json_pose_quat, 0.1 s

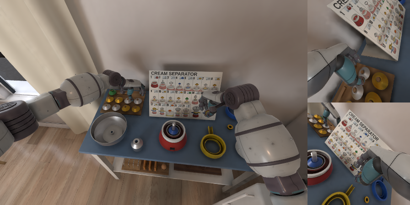R 586 -497 186, -1 0 -100, 99 16 -1, 26, tips 21 35 153, 34 82 154, 9 81 154. L 849 -123 72, 2 -1 -100, -58 82 -2, 59, tips 21 -19 153, 33 -98 154, 9 -98 154. Base. Camera 147 -222 810, 65 -1 -76, -8 -99 -6
{"right": {"position": [0.586, -0.497, 0.186], "rotation": [0.002, -0.649, -0.761, 0.002], "gripper": 0.026, "thumb": [0.021, 0.035, 0.153], "index": [0.034, 0.082, 0.154], "middle": [0.009, 0.081, 0.154]}, "left": {"position": [0.849, -0.123, 0.072], "rotation": [0.005, -0.303, 0.953, -0.008], "gripper": 0.059, "thumb": [0.021, -0.019, 0.153], "index": [0.033, -0.098, 0.154], "middle": [0.009, -0.098, 0.154]}, "base": [0.000, 0.000, 0.000]}

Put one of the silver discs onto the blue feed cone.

{"right": {"gripper": 0.027, "thumb": [0.021, 0.034, 0.153], "index": [0.033, 0.082, 0.154], "middle": [0.009, 0.082, 0.155]}, "left": {"position": [0.848, -0.122, 0.067], "index": [0.033, -0.097, 0.155]}}
